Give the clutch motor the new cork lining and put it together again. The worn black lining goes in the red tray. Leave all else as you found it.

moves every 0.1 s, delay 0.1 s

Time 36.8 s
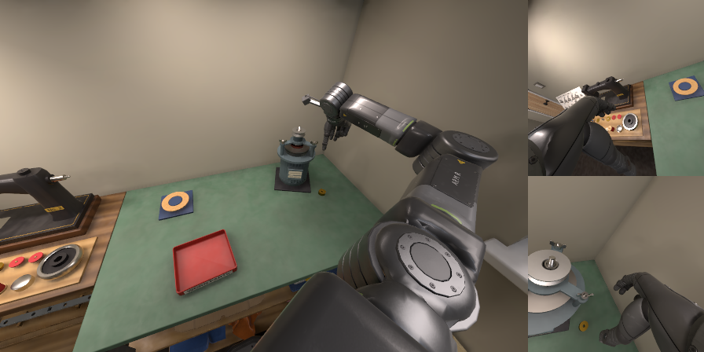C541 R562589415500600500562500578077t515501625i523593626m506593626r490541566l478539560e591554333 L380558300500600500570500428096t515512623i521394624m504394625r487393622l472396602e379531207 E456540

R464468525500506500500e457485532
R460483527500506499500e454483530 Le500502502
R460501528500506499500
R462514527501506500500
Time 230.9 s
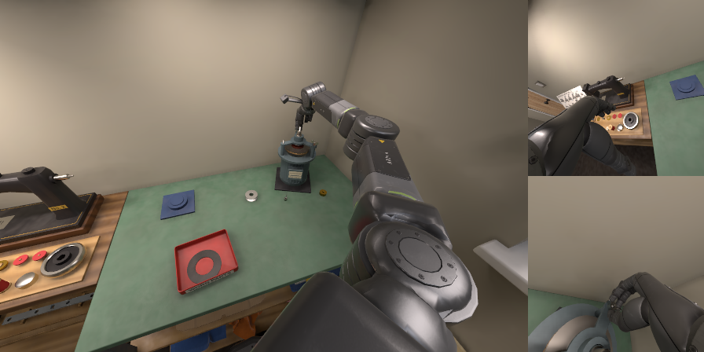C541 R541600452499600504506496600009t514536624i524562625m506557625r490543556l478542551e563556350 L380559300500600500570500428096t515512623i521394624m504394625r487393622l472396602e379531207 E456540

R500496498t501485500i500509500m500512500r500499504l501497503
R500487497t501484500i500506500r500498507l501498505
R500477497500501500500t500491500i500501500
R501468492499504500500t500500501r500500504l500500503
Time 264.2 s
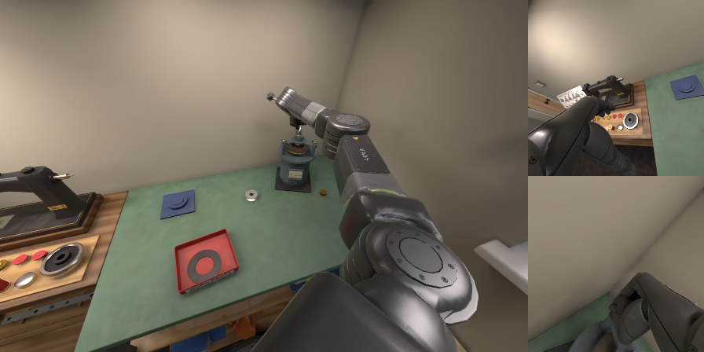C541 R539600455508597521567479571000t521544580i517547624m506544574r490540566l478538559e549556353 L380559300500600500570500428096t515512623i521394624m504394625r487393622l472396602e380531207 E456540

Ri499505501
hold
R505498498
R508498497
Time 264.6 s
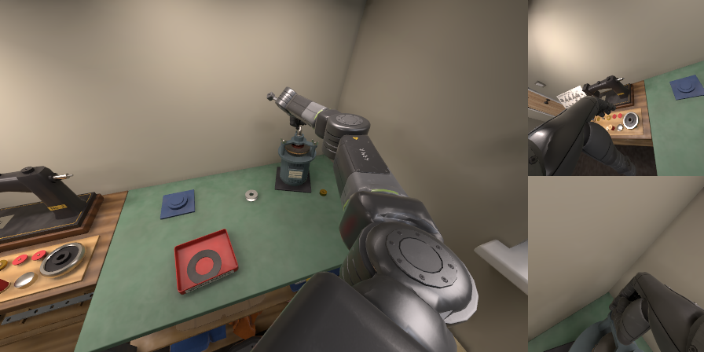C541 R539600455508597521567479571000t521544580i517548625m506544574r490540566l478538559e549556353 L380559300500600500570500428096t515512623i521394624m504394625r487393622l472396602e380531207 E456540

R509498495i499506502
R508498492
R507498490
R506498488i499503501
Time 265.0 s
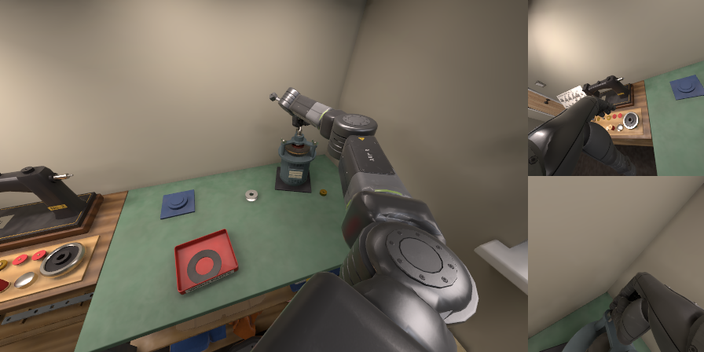C541 R543600453508597521567479571000t521544580i517552626m506544574r490540566l478538559e555556352 L380559300500600500570500428096t515512623i521394624m504394625r487393622l472396602e380531207 E456540

R503498487
R500498486i500498499e514496497
R497498487i500495499
R495498489i501494498
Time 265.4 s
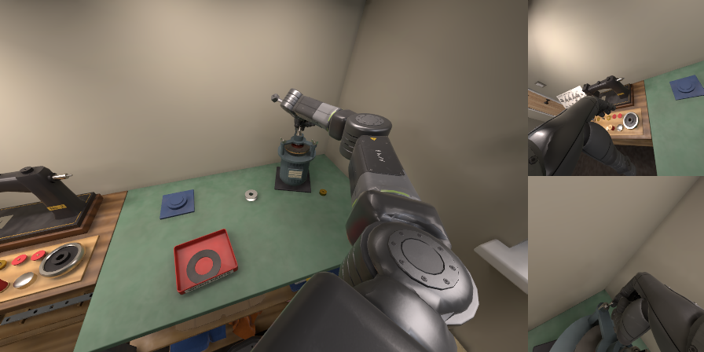C541 R544599449508597521568479571000t521544580i516555626m506544574r490540566l478538559e561554350 L380558300500600500570500428096t515512623i521394624m504394625r487393622l472396602e379531207 E456540

R492498492i501494498
R493499495
R493499498i500498500
R493499500
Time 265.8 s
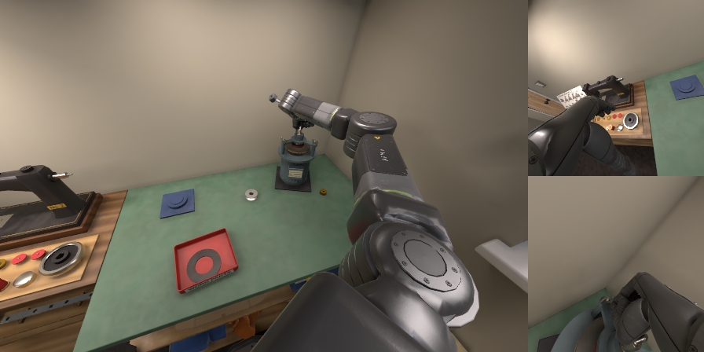C541 R541599447508597521567479571000t521544580i517549624m506544574r490540566l478538559e562554350 L380558300500600500570500428096t515512623i521394624m504394625r487393622l472396602e380531207 E456540

R493499503
R493498505i500498500
R492498508
R491498511i500501500
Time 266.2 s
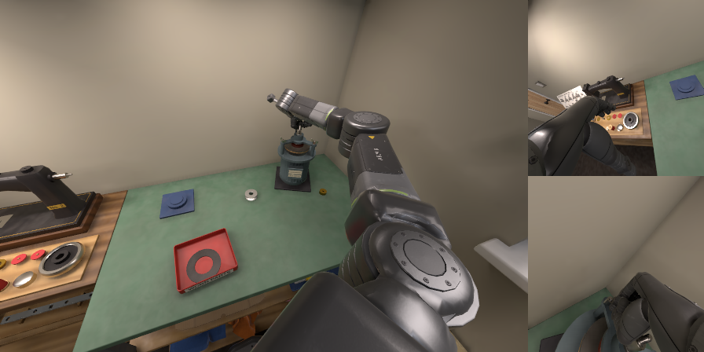C541 R540599449508598521568479570000t521544580i517546624m506544574r490540566l478538559e558554351 L380558300500600500570500428096t515512623i521394624m504394625r487393622l472396602e379531208 E456540

R491497514
R494497515i499503501
R501499509i499503501
R504498503i500503501
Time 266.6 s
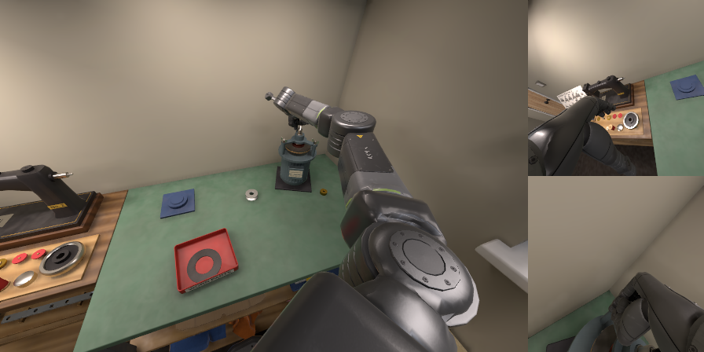C541 R538599453508597521567479571000t521543580i518545623m506544574r490540566l478538559e552554352 L380558300500600500570500428096t515512623i521394624m504394625r487393622l472396602e380531207 E456540

R505497500i500502501
R505497500
R504498501i499504501
Ri499505502
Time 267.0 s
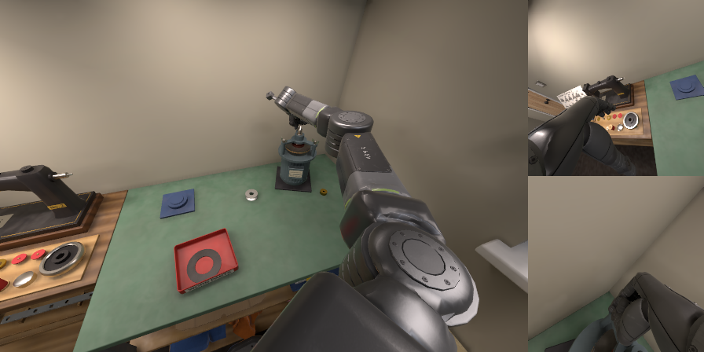C541 R539599454507597521567479571000t521543580i518543623m506544574r490540566l478538559e550555353 L381558300500600500570500428096t515512623i521394624m504394625r487393622l472396602e380531207 E456540

Ri498507502
R502499499i499506502
Ri499505502
Ri499505502
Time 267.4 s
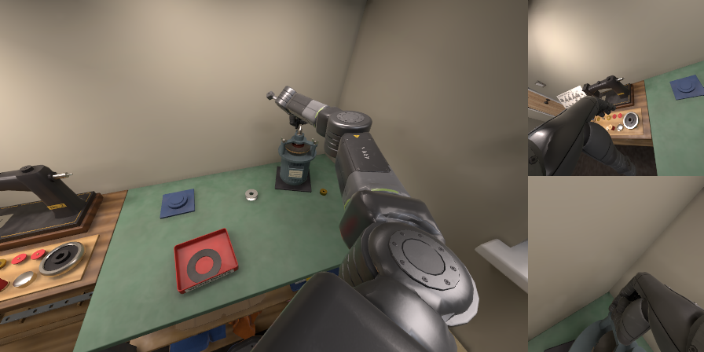C541 R539599455507597521567479571000t521544580i518545623m506544574r490540566l478538559e550555353 L380558300500600500570500428096t515512623i521394624m504394625r487393622l472396602e380531208 E456540

Ri499505502
Ri499506502
Ri499506502
Ri499506502
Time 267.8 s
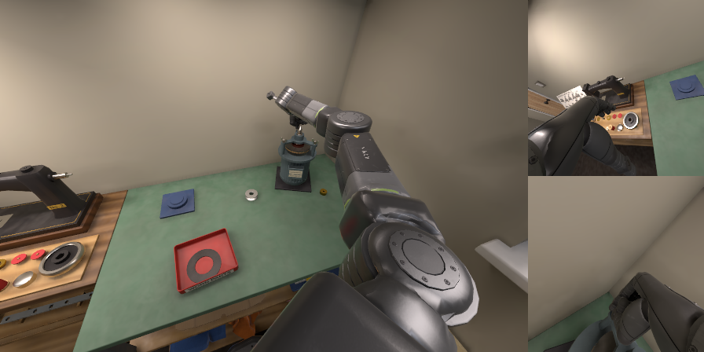C541 R539599455508597521567479571000t521544580i517548624m506544574r490540566l478538559e550555353 L381558300500600500570500428096t515512623i521394624m504394625r487393622l472396602e380531207 E456540

hold
Ri499504501
R499498496i499503501
R494498489
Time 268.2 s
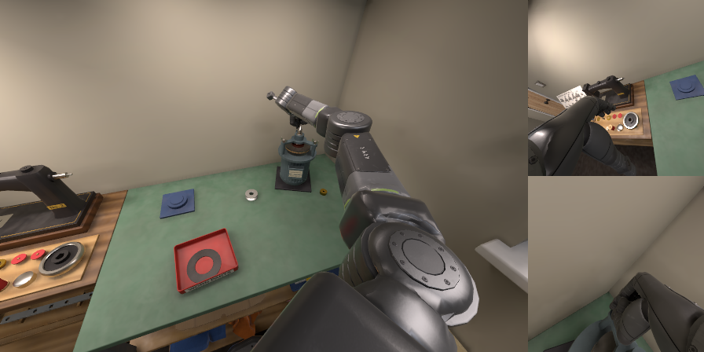C541 R539599455508597521567479571000t521544580i517550625m506544574r490540566l478538559e550555353 L380558300500600500570500428096t515512623i521394624m504394625r487393622l472396602e380531207 E456540

R491496483i500501500
R492489486
R497482492i500496499
R500478495i500497499
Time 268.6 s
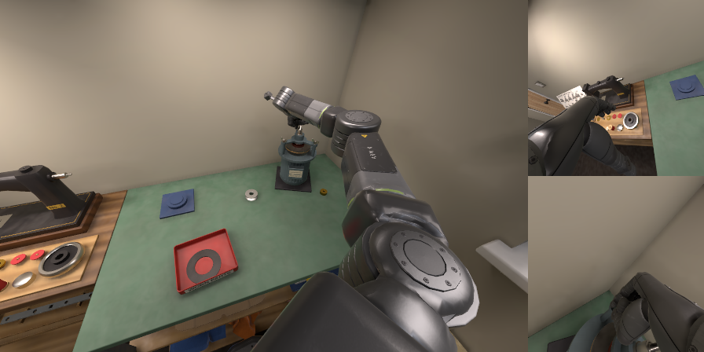C542 R536598450508597521567479571000t521544580i517553626m506544574r490540566l478538559e554554351 L380558300500600500570500428096t515512623i521394624m504394625r487393622l472396602e380531207 E456540

R501480497i500496499
R499488499i501495499
R499495500
hold
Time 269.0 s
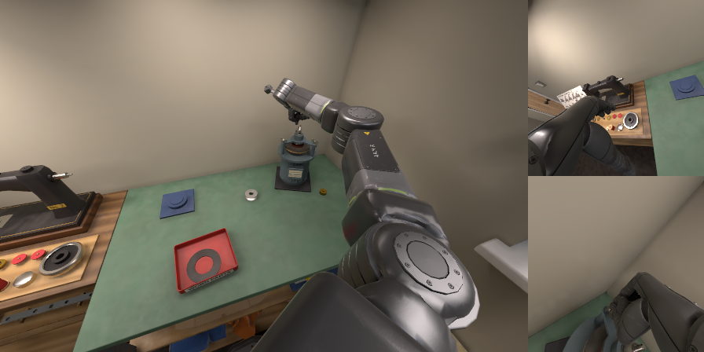C541 R537592451508597521567479571000t521544580i517548625m506544574r490540566l478538559e554552352 L380558300500600500570500428096t515512623i521394624m504394625r487393622l472396602e380531208 E456540

hold
hold
hold
hold
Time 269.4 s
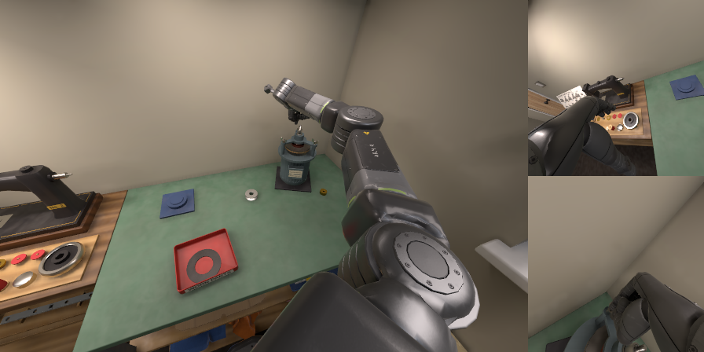C541 R537592450508597521567479571000t521544580i517548625m506544574r490540566l478538559e554552352 L380558300500600500570500428096t515512623i521394624m504394625r487393622l472396602e380531207 E456540

R500498497
hold
hold
hold
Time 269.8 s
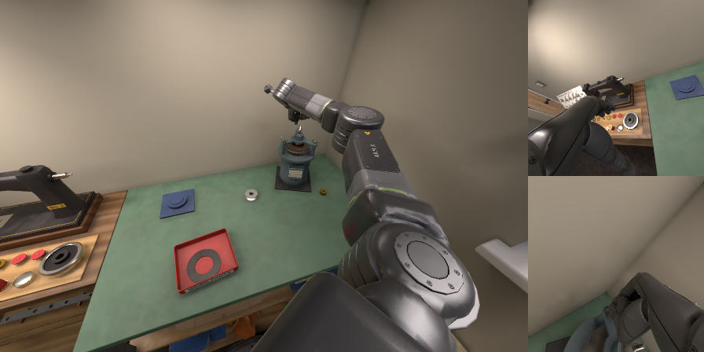C541 R537592450508597521567479571000t521544580i517548625m506544574r490540566l478538559e554552352 L380558300500600500570500428096t515512623i521394624m504394625r487393622l472396602e380531207 E456540

R504496498497500501500
R509495498493500502500
R514493497489500504500
R516493496487499505500
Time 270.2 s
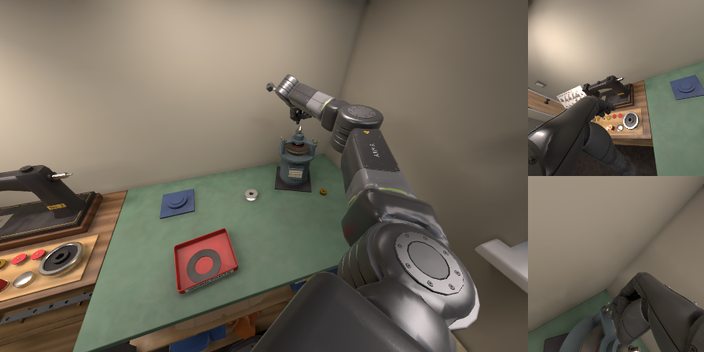C541 R539591450506599515568485572000t521544580i517548625m506544574r490540566l478538559e553551352 L380558300500600500570500428096t515512623i521394624m504394625r487393622l472396602e380531207 E456540

R515493496489499504500
R512495496491500503500
R506496497495500502500
hold
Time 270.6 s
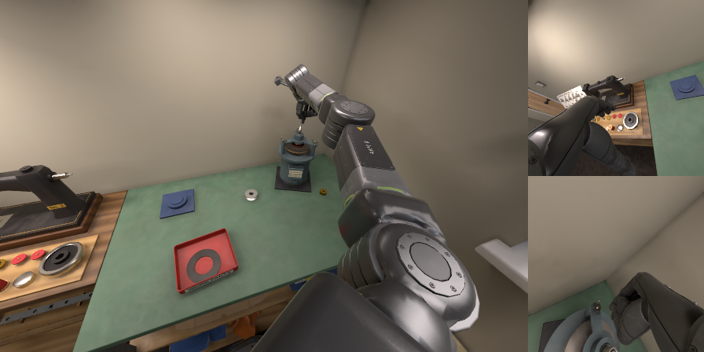C541 R544589448500600500568500574000t521544580i517548625m506544574r490540566l478538559e546548353 L380558300500600500570500428096t515512623i521394624m504394625r487393622l472396602e380531207 E456540

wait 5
R500499498
hold
hold
hold
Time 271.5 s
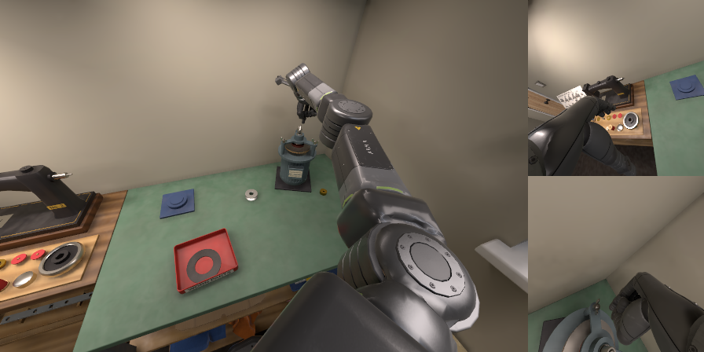C541 R544589449500600500568500574000t521544580i517548625m506544574r490540566l478538559e547548353 L380558300500600500570500428096t515512623i521394624m504394625r487393622l472396602e380531207 E456540

R500500498503500499500
R499503497506500498500
R500506496509501496500
R499507496511501496500
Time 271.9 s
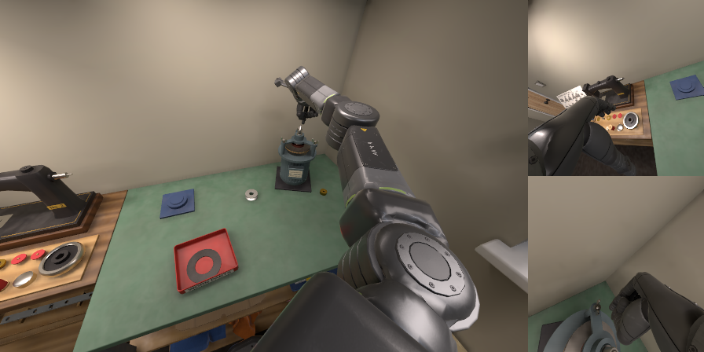C541 R544591448502600505568495573000t521544580i517548625m506544574r490540566l478538559e551549352 L380558300500600500570500428096t515512623i521394624m504394625r487393622l472396602e380531207 E456540

R499507496512500496500
R499507496511500497500
R499508497507500498500
R499510498
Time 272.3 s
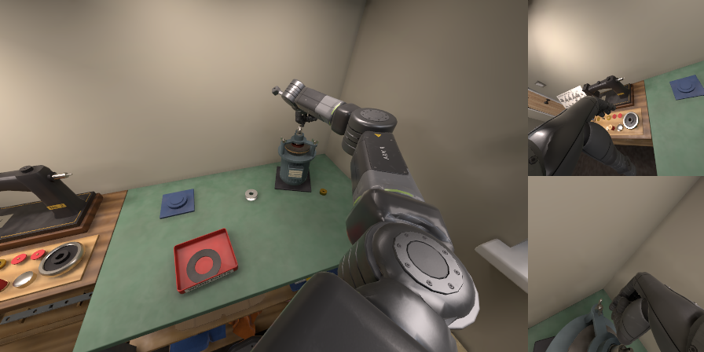C541 R544594448507598520568481571000t521544580i517548625m506544574r490540566l478538559e560552350 L380558300500600500570500428096t515512623i521394624m504394625r487393622l472396602e379531207 E456540

R500512498
R500511498
R500506498
hold
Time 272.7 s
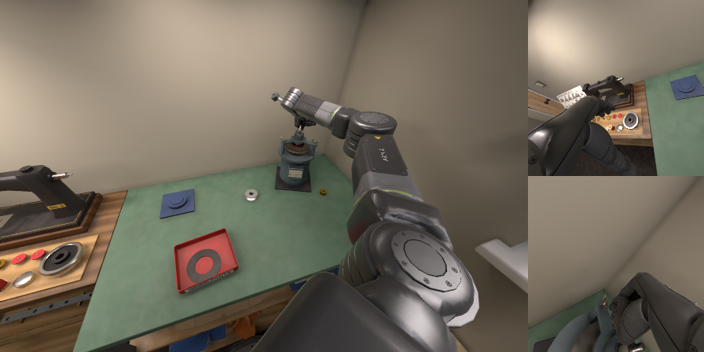C541 R544599448508598521567480571000t521544580i517548625m506544574r490540566l478538559e561554350 L380558300500600500570500428096t515512623i521394624m504394625r487393622l472396602e380531207 E456540

hold
hold
R499498498
R497498497
R495498496
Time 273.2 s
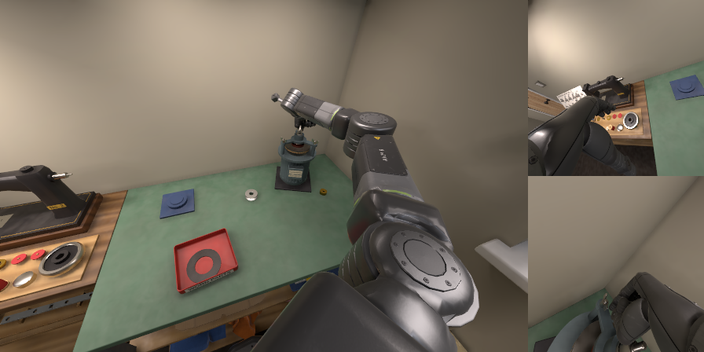C541 R544599448507598521567480571000t521544580i517548625m506544574r490540566l478538559e561554350 L380558300500600500570500428096t515512623i521394624m504394625r487393622l472396602e380531207 E456540

R494498495
R494498495
R495498497
R495498499
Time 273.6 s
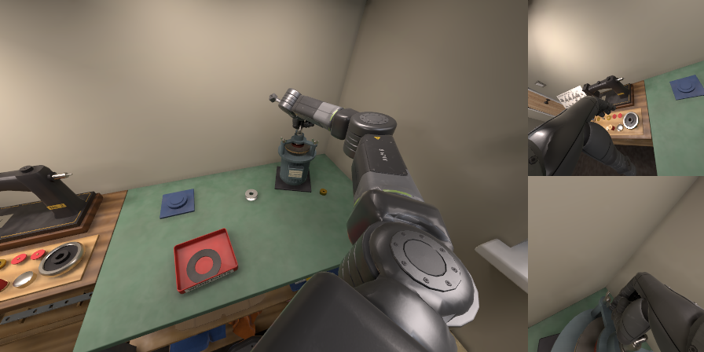C541 R541599447507598521567480571000t521544580i517548625m506544574r490540566l478538559e561554350 L380558300500600500570500428096t515512623i521394624m504394625r487393622l472396602e380531207 E456540

R494498500
R494499501i500499500
R494499503
R494498504
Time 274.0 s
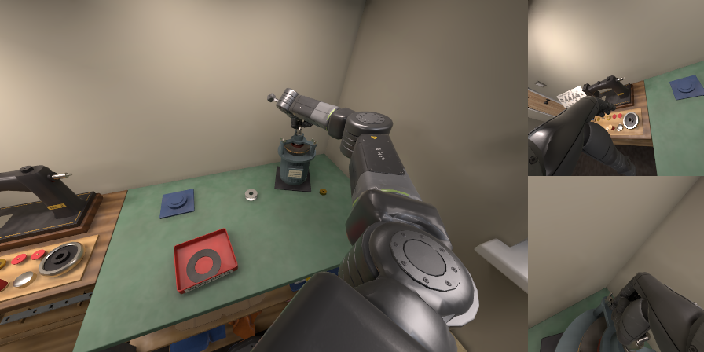C541 R540599448508598521568480571000t521544580i517548625m506544574r490540566l478538559e559554351 L380558300500600500570500428096t515512623i521394624m504394625r487393622l472396602e379531208 E456540

R494498505
R493498507
R501499498500500500500
R504500495
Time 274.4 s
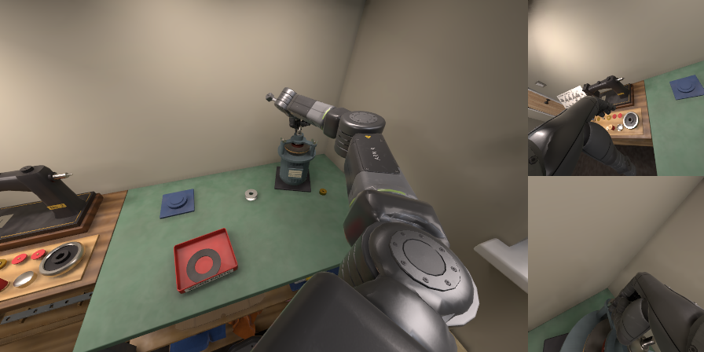C541 R538599450507598520568480571000t521544580i518545624m506544574r490540566l478538559e556554352 L380558300500600500570500428096t515512623i521394624m504394625r487393622l472396602e379531208 E456540

Ri499503501
Ri499503501
hold
Ri499504501
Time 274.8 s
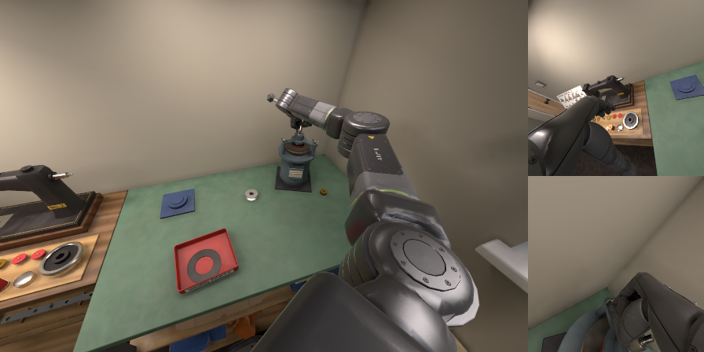C541 R540599448508598520568480571000t521544580i518546624m506544574r490540566l478538559e558554351 L380558300500600500570500428096t515512623i521394624m504394625r487393622l472396602e380531207 E456540

R500496499i499505501
R500491499
R500486499
R500484498
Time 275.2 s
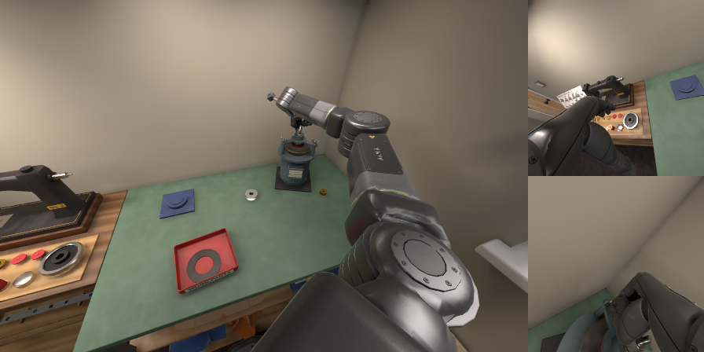C541 R540598448508598520568480571000t521544580i517546624m506544574r490540566l478538559e558554351 L380558300500600500570500428096t515512623i521394624m504394625r487393622l472396602e380531207 E456540

R500484498i499503501
R499484498i500502501
R500487498
hold
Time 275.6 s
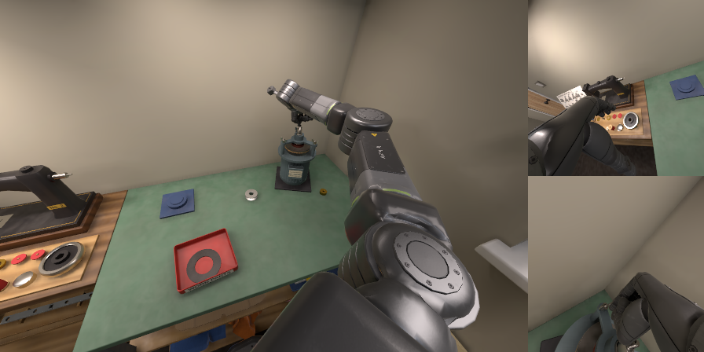C541 R540592448508598520568480571000t521544580i517548625m506544574r490540566l478538559e558552351 L380558300500600500570500428096t515512623i521394624m504394625r487393622l472396602e380531207 E456540

Ri500499500
hold
hold
hold
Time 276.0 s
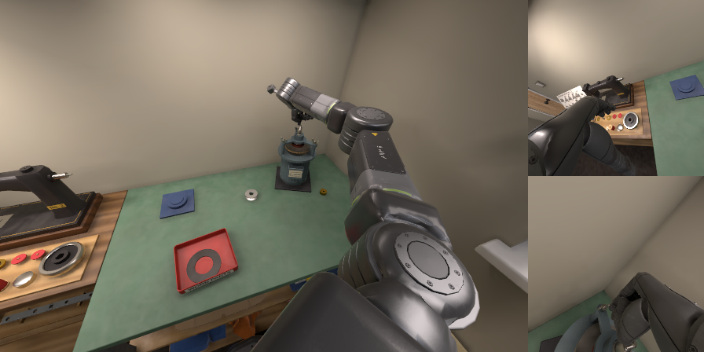C541 R540591448508598520568480571000t521544580i518546624m506544574r490540566l478538559e558552351 L380558300500600500570500428096t515512623i521394624m504394625r487393622l472396602e380531207 E456540

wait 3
R497502498
R495506497501500500500
R495511497
R498513498
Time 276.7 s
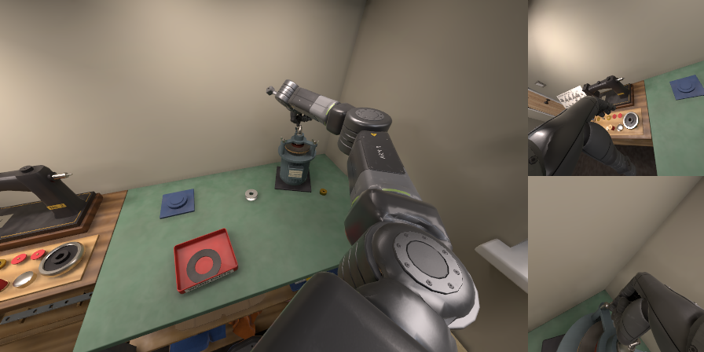C541 R538593448508598521568480571000t521544580i518546624m506544574r490540566l478538559e558552351 L380558300500600500570500428096t515512623i521394624m504394625r487393622l472396602e380531207 E456540

R500513498
R501511499
R500506502
R500502505
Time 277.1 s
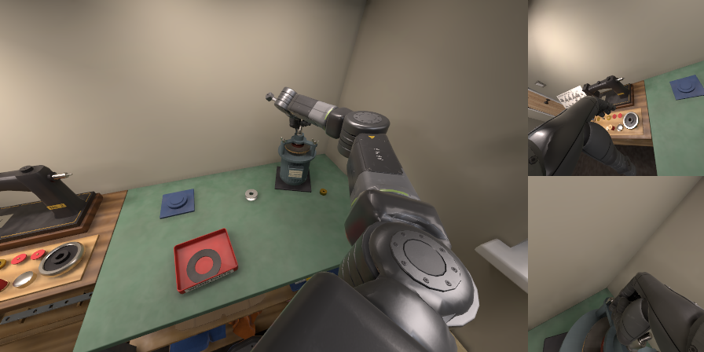C541 R538599448508597521568479570000t521544580i518546624m506544574r490540566l478538559e558554351 L380558300500600500570500428096t515512623i521394624m504394625r487393622l472396602e380531207 E456540

R499498506
R500498505
R500498505501499500500
R501498505i499503501
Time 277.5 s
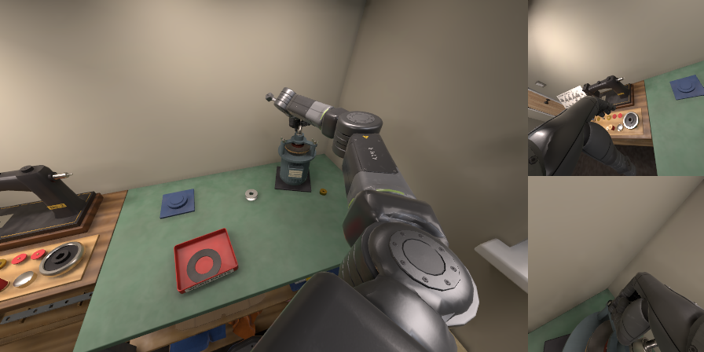C541 R538599450508598521568480571000t521544580i518544623m506544574r490540566l478538559e555555352 L380558300500600500570500428096t515512623i521394624m504394625r487393622l472396602e380531208 E456540

R502498504
R502498503i499507503
Ri498509503
Ri498509503
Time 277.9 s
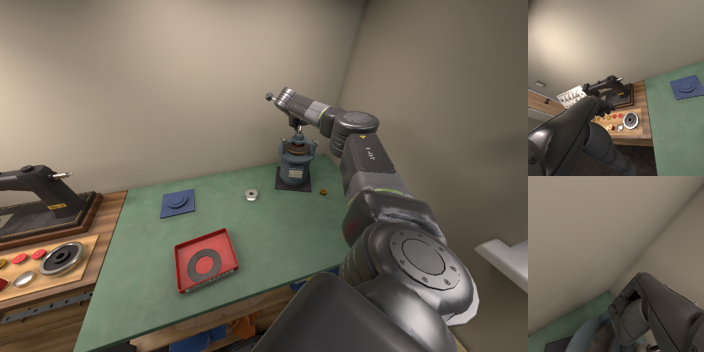C541 R538599452508597521567479571000t521543580i518542622m506544574r490540566l478538559e553555352 L380558300500600500570500428096t515512623i521394624m504394625r487393622l472396602e380531208 E456540

Ri498511504
hold
Ri498511504
Ri498511503
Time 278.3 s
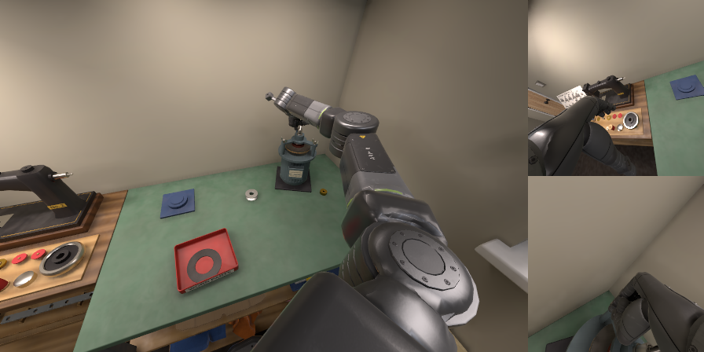C541 R538599452508597521567479571000t521544580i518544623m506544574r490540566l478538559e553555352 L381558300500600500570500428096t515512623i521394624m504394625r487393622l472396602e380531208 E456540

hold
Ri498509503
Ri498510504
Ri498511503
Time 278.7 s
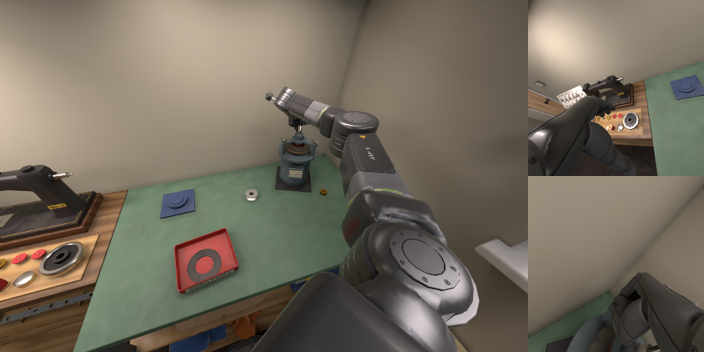C541 R538599452507597522567479571000t521544580i518546624m506544574r490540566l478538559e554555352 L381558300500600500570500428096t515512623i521394624m504394625r487393622l472396602e380531208 E456540

R505499501i498510503
R507499502i498511503
R507499502i498512503
hold
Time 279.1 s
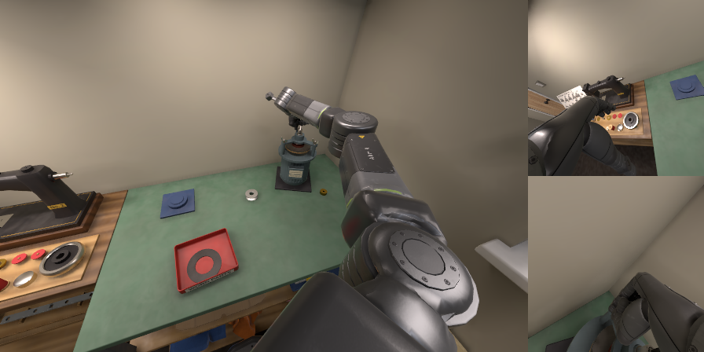C541 R538599453507597521567479571000t521544580i518545623m506544574r490540566l478538559e553555353 L381558300500600500570500428096t515512623i521394624m504394625r487393622l472396602e380531208 E456540

R506499501i498514504
hold
hold
Ri497516504
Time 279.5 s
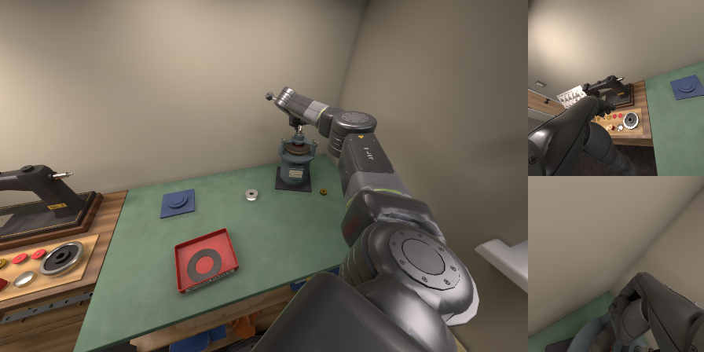C541 R538599453507597521567479571000t521544580i518545623m506544574r490540566l478538559e553555353 L381558300500600500570500428096t515512623i521394624m504394625r487393622l472396602e380531208 E456540

hold
R506499501
R507499502i497516504
R507499503i497517504
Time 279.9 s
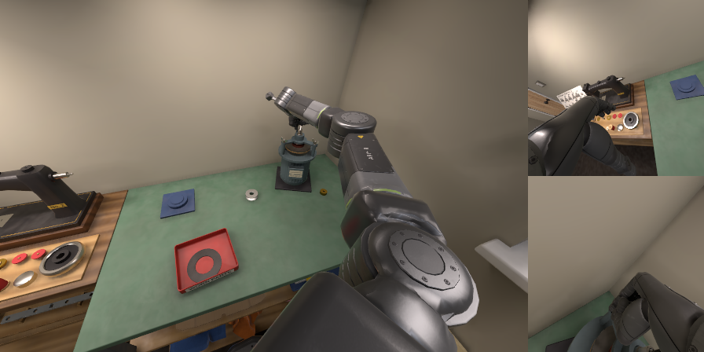C541 R538599453507597521567479571000t521544580i518546624m506544574r490540566l478538559e553555353 L381558300500600500570500428096t515512623i521394624m504394625r487393622l472396602e380531208 E456540

R507499503
hold
Ri497519504
Ri497520505
hold
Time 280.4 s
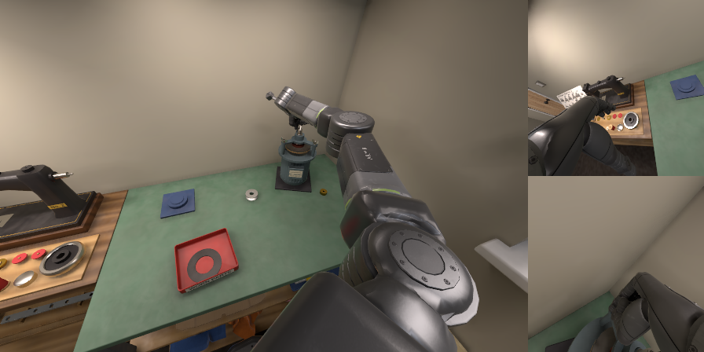C541 R538599454507597521567479571000t521544580i518545624m506544574r490540566l478538559e552555353 L381558300500600500570500428096t515512623i521394624m504394625r487393622l472396602e380531208 E456540

Ri497521505
hold
Ri497522505
hold
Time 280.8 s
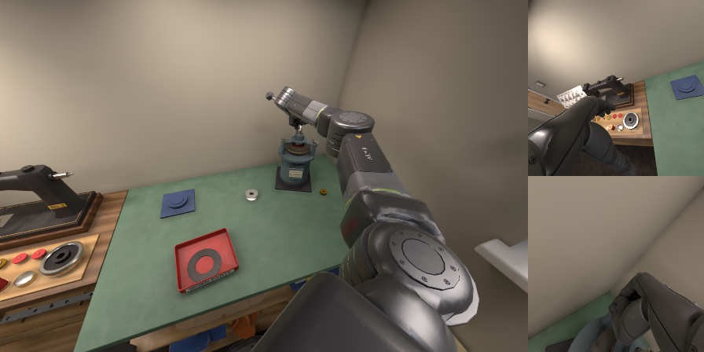C541 R538599454507597521567479571000t521544580i518546624m506544574r490540566l478538559e552555353 L381558300500600500570500428096t515512623i521394624m504394625r487393622l472396602e380531208 E456540

R507500502
R506500497i497521504
R502500488
R501496483i497522504
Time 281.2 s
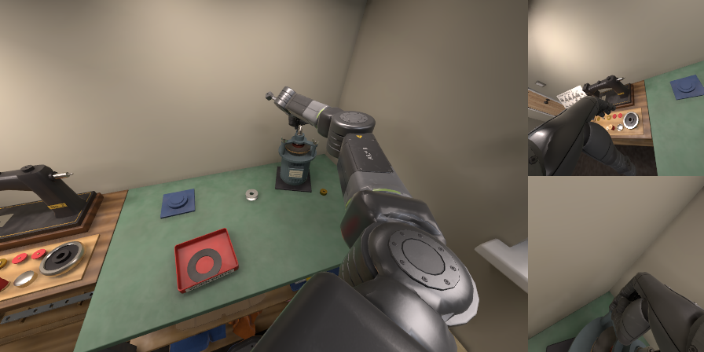C541 R538599453507597522567479572000t521544580i517550625m506544574r490540566l478538559e552555353 L381558300500600500570500428096t515512623i521394624m504394625r487393622l472396602e380531208 E456540

R505487487i498512502
R509474490499504500500i498505501
R511461488500510500500i499501500
R508461481500513500500i500495499
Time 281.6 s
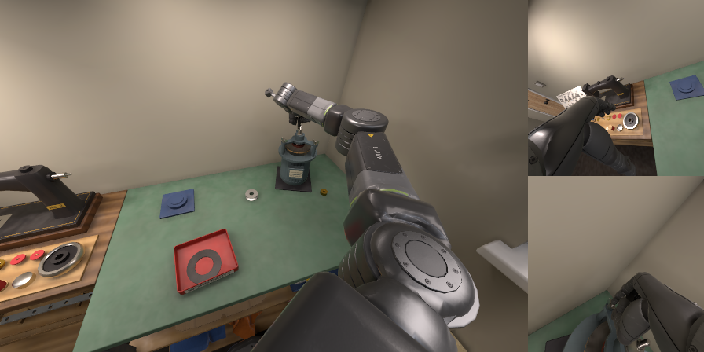C542 R538593448508597521569479570000t521544580i515563627m506544574r490540566l478538559e557553351 L381558300500600500570500428096t515512623i521394624m504394625r487393622l472396602e380531206 E456540

R508469472500515499500i501488498
R513482462500517499500i501488498
R518496453500520500500
R521508449500521500500i501495499
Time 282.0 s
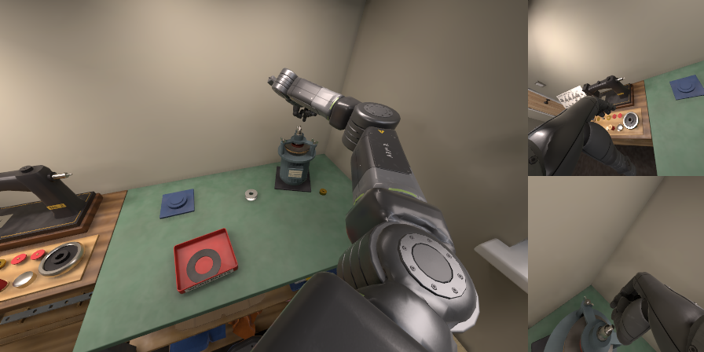C541 R542583437513597519582479553000t521544580i516552626m506544574r490540566l478538559e561549350 L380558300500600500570500428096t515512623i521394624m504394625r487393622l472396602e380531207 E456540

R520520451499520500500i501497499
R516526461499517500500
R509526477499512500500i500499500
R503524489499507500500
